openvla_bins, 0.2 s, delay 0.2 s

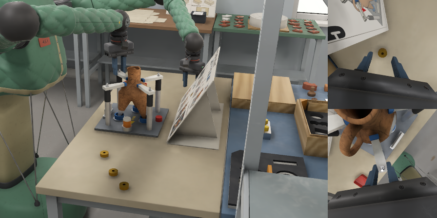R -183 -155 1691, -3 91 42, -82 22 -53, 25. L 126 -108 1920, -3 91 42, -80 -28 54, 54. Camera 752, 3 -91 -42

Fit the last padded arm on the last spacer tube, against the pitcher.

128 128 128 128 128 128 93 128 138 133 128 128 128 125
